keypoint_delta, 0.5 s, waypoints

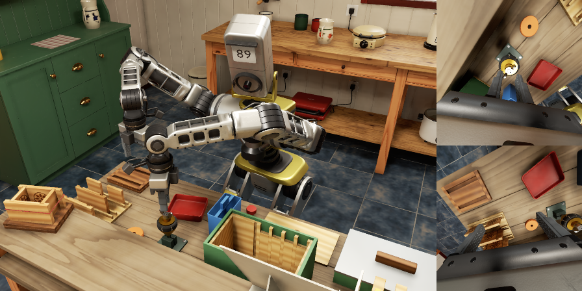R -265 696 1062, 0 100 0, 79 0 -61, 110. L -167 717 866, 0 100 0, 2 0 100, 27. Base. Camera 1687, -1 52 85, 100 2 0

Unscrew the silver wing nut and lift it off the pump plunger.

R500500500 L499534499473500492529500509 B500500500
